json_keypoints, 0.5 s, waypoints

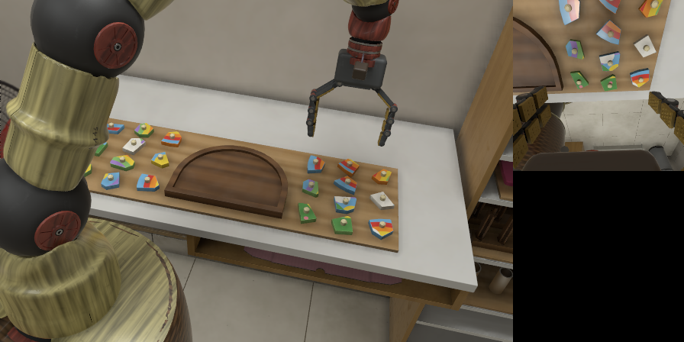R 578 -266 183, -26 -6 -97, 22 -98 0, 132. Base. Camera -235 -396 792, 69 28 -67, 42 -91 5
{"arm": {"points": [608.2, -259.2, 298.5, 560.8, -192.0, 182.7, 594.3, -340.2, 182.7]}, "base": [0.0, 0.0, 0.000]}

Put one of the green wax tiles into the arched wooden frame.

{"arm": {"points": [568.6, -78.9, 300.2, 521.1, -11.6, 184.5, 554.7, -159.8, 184.3]}, "base": [0.0, -0.2, 0.000]}
